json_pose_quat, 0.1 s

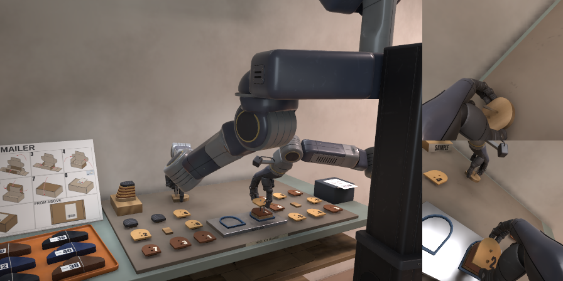R 466 52 84, 2 1 -100, 97 22 2, 57, tips 16 11 124, 24 84 125, 6 83 125, -10 42 56, -22 41 51. L 725 297 31, 2 0 -100, -100 -2 -2, 57, tips 15 -9 125, 24 -81 125, 6 -82 125, -10 -40 66, -21 -39 59. Base. Camera -574 486 497, 96 -23 -18, -23 -97 1
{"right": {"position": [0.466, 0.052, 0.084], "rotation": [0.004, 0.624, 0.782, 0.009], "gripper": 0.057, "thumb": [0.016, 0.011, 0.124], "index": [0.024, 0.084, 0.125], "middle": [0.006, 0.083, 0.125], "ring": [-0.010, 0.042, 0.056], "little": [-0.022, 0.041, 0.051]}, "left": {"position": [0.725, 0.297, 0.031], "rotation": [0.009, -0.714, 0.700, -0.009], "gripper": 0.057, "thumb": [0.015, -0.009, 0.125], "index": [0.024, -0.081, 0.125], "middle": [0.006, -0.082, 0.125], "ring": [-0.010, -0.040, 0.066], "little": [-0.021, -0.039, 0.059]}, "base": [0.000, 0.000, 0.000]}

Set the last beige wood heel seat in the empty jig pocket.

{"right": {"position": [0.466, 0.051, 0.067], "rotation": [0.004, 0.624, 0.781, 0.008], "gripper": 0.042, "thumb": [0.016, 0.031, 0.122], "index": [0.023, 0.074, 0.125], "middle": [0.006, 0.074, 0.124], "ring": [-0.011, 0.042, 0.056], "little": [-0.021, 0.041, 0.052]}, "left": {"position": [0.724, 0.297, 0.030], "gripper": 0.041, "thumb": [0.015, -0.011, 0.125], "index": [0.024, -0.079, 0.125], "middle": [0.006, -0.077, 0.125], "little": [-0.021, -0.039, 0.060]}}
